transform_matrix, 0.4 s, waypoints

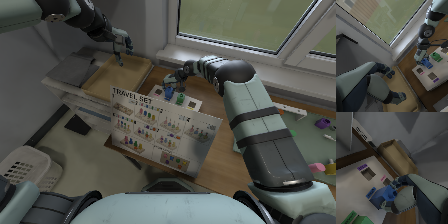R 619 -7 843, -1 0 -100, 45 89 0, 30, tips 13 17 105, 20 60 105, 6 60 105, -9 36 47. L 534 148 1109, 0 0 -100, -96 29 0, 50, tips 13 -8 105, 20 -70 105, 5 -70 105, -8 -33 55. Base. Head 0 57. Camera 125 1 1400, 54 0 -84, 0 -100 0
right matrix: -0.893 0.451 -0.009 0.619 0.451 0.893 0.004 -0.007 0.010 -0.001 -1.000 0.843; gripper: 0.030; thumb: 0.013 0.017 0.105; index: 0.020 0.060 0.105; middle: 0.006 0.060 0.105; ring: -0.009 0.036 0.047
left matrix: -0.292 -0.956 0.000 0.534 -0.956 0.292 0.004 0.148 -0.004 0.001 -1.000 1.109; gripper: 0.050; thumb: 0.013 -0.008 0.105; index: 0.020 -0.070 0.105; middle: 0.005 -0.070 0.105; ring: -0.008 -0.033 0.055
base: 0.000 0.000 0.000
head: 0.000 1.000

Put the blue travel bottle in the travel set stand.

right matrix: -0.893 0.450 -0.009 0.620 0.450 0.893 0.004 -0.008 0.010 -0.001 -1.000 0.831; gripper: 0.016; thumb: 0.014 0.028 0.102; index: 0.020 0.054 0.104; middle: 0.005 0.054 0.103
left matrix: -0.292 -0.956 -0.001 0.534 -0.956 0.292 0.005 0.148 -0.005 0.002 -1.000 1.109; index: 0.021 -0.070 0.105; middle: 0.005 -0.071 0.105
